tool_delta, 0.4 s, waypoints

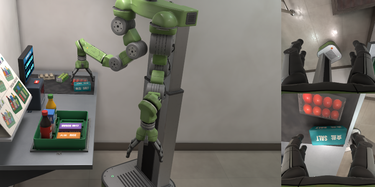R -346 885 1985, 0 100 0, 97 0 24, 126, tips 18 -73 147, 18 74 147, -18 73 147, -18 -73 146. L 85 842 1107, 0 100 0, -99 0 11, 126, tips 18 74 147, 18 -74 147, -18 -74 147, -18 74 147. Base. Camera 968, 3 44 90, 100 -8 0

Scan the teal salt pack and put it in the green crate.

R500500534500500500496t500504501i500494501m500495501r500504501 L500500500500500500500 B500500500
